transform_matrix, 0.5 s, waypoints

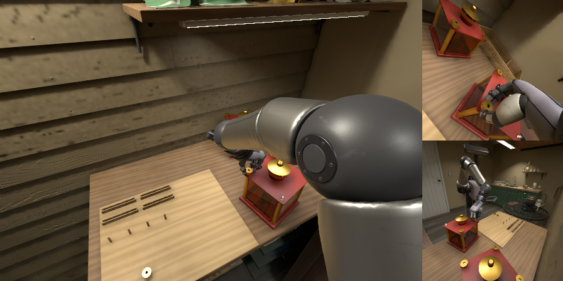R 549 -130 157, -1 0 -100, 50 -87 0, 18, tips 14 23 105, 21 53 106, 5 54 106, -8 36 47. Base. Camera 138 -2 593, 79 -2 -61, -2 -100 0
matrix: 0.868 0.497 -0.011 0.549 0.497 -0.868 -0.003 -0.130 -0.011 -0.003 -1.000 0.157; gripper: 0.018; thumb: 0.014 0.023 0.105; index: 0.021 0.053 0.106; middle: 0.005 0.054 0.106; ring: -0.008 0.036 0.047
base: 0.000 0.000 0.000

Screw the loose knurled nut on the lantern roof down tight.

matrix: -0.072 0.997 -0.014 0.547 0.997 0.072 0.000 -0.130 0.001 -0.014 -1.000 0.157; gripper: 0.033; thumb: 0.013 0.017 0.105; index: 0.021 0.061 0.105; middle: 0.005 0.062 0.106; ring: -0.008 0.035 0.051
